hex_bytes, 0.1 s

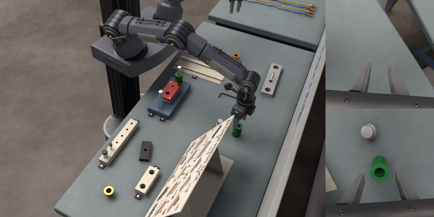R 320 1077 915, 0 100 0, 64 0 77, 54. L 392 993 1642, 0 100 0, 93 0 36, 30. Base. Camera 1165, 0 74 68, 100 0 0

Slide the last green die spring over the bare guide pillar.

7FD80286180080080081B800800800800800800B95800800800
